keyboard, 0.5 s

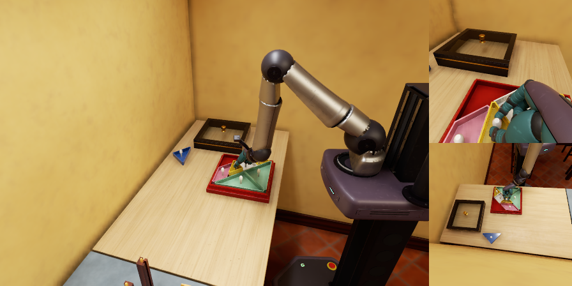R 89 750 1037, -52 83 20, 36 0 93, 3, tips 15 33 124, 16 59 126, 6 44 65, -10 42 58, -22 41 52. Base. Camera 834, -1 52 85, 100 2 0

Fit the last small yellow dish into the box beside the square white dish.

> f16 w1 x3 thumb -1 -6 2 index -1 6 3
